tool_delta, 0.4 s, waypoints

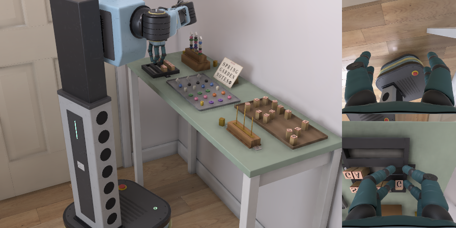R -80 766 2017, -3 100 -1, -45 0 89, 13, tips 19 -15 131, 19 15 131, -19 17 132, -19 -16 132. L -452 1162 1970, 0 100 0, 96 0 30, 112, tips 19 66 131, 19 -66 131, -19 -66 131, -19 66 131. Base. Camera 1626, -1 47 88, 100 1 0

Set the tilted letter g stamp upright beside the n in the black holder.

R502500464500500500501t500500500i500500501m500497499r500501500 L500500500 B500500500
